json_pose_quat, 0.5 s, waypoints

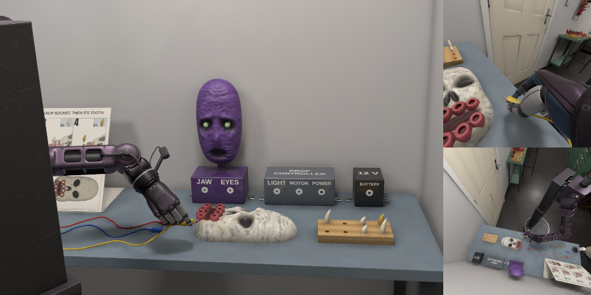R -17 -498 869, -21 -49 -84, -92 40 0, 3, tips 13 27 104, 14 49 105, 5 37 56, -9 35 50, -18 34 45. Base. Camera -913 272 1390, 68 -68 -28, -72 -70 -5
{"arm": {"position": [-0.017, -0.498, 0.869], "rotation": [0.234, 0.527, -0.803, 0.154], "gripper": 0.003, "thumb": [0.013, 0.027, 0.104], "index": [0.014, 0.049, 0.105], "middle": [0.005, 0.037, 0.056], "ring": [-0.009, 0.035, 0.050], "little": [-0.018, 0.034, 0.045]}, "base": [0.000, 0.000, 0.000]}

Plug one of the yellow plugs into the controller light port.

{"arm": {"position": [-0.031, -0.529, 0.896], "rotation": [0.188, 0.716, -0.638, 0.212], "gripper": 0.000, "thumb": [0.014, 0.033, 0.102], "index": [0.015, 0.042, 0.103], "middle": [0.005, 0.037, 0.057], "little": [-0.018, 0.034, 0.046]}}
